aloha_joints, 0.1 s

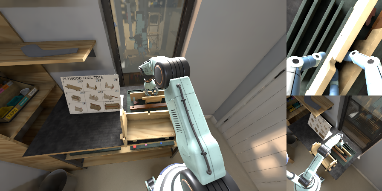R joints 5 46 72 -16 59 -162, 592 -118 86, -6 -25 -97, -97 24 0, 36, tips 0 -26 146, 23 13 146, -23 13 147. Torso joints 302. Base. Camera 46 180 696, 65 -25 -72, -37 -93 0
[0.091, 0.800, 1.264, -0.284, 1.029, -2.835, 0.25, 0.000, -0.026, 0.146, 0.023, 0.013, 0.146, -0.023, 0.013, 0.147, 0.302, 0.000, 0.000, 0.000]

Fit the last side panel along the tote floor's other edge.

[0.094, 0.811, 1.272, -0.288, 1.010, -2.831, 0.25, 0.000, -0.027, 0.146, 0.022, 0.013, 0.146, -0.023, 0.013, 0.146, 0.302, 0.000, 0.000, 0.000]
